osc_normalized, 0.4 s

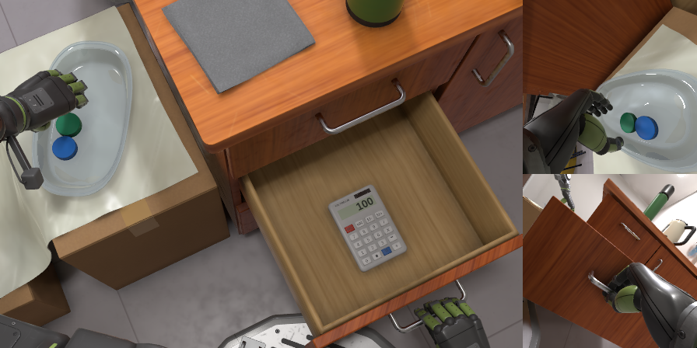R 286 -101 403, 46 46 -76, 54 55 64, 0, tips 14 48 122, 21 53 126, 4 48 124, -12 48 121, -28 59 110. L 397 601 494, 18 29 -94, -84 54 0, 56, tips 15 -11 124, 21 -83 125, 4 -83 125, -12 -84 122, -28 -86 109. Camera 107 124 1485, 29 11 -95, 33 -94 -1

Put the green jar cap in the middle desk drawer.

[0.000, 0.000, 0.000, 0.000, 0.000, 0.000, 1.00, 0.000, 0.000, 0.000, 0.000, 0.000, 0.000, 0.000, 0.000, 0.000, 0.000, 0.000, 0.000, 0.000, 0.000, 0.000, -0.001, -0.017, -0.061, 0.000, 0.000, 0.000, -0.18, 0.000, 0.000, 0.000, 0.000, 0.000, 0.000, 0.000, 0.000, 0.000, 0.000, 0.000, 0.000, 0.000, 0.000, 0.000]
